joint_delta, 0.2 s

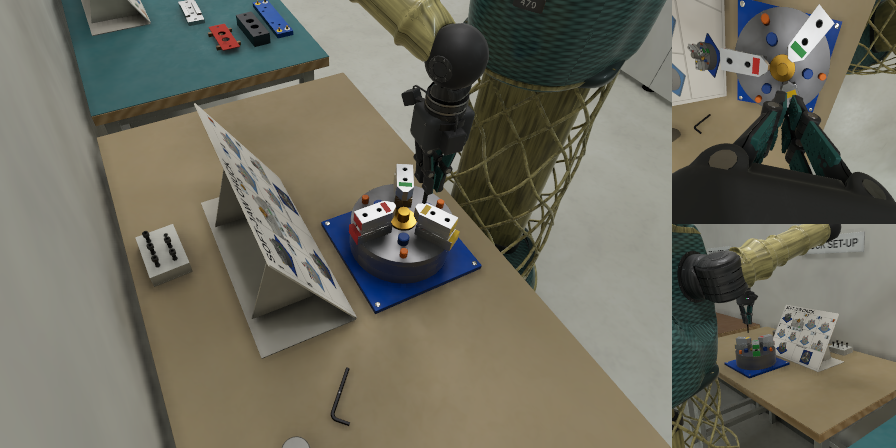R joints 110 26 64 117 99 67 -149, 599 23 237, 0 -1 -100, -82 57 0, 6. Torso joints 804. Base. Camera 1197 247 832, -53 -37 -76, -58 81 1

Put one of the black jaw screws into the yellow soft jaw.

R487485502504484488465494
